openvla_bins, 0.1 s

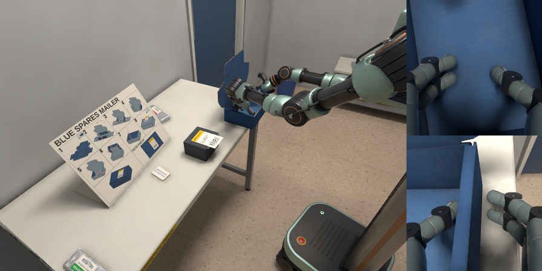R 264 -218 1358, -65 39 65, 43 -52 74, 28, tips 0 -23 145, 12 22 146, -12 22 146. L 215 -116 1248, 32 37 87, 72 50 -48, 39, tips 0 29 145, 12 -28 147, -12 -28 146. Base. Camera 750, -6 -76 -64

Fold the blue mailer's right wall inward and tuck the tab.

128 128 128 128 128 128 64 128 128 128 128 128 128 128 128 128 128 128 128 128 128 128 90 128 128 128 128 128 128 128 128 128 128 128 128
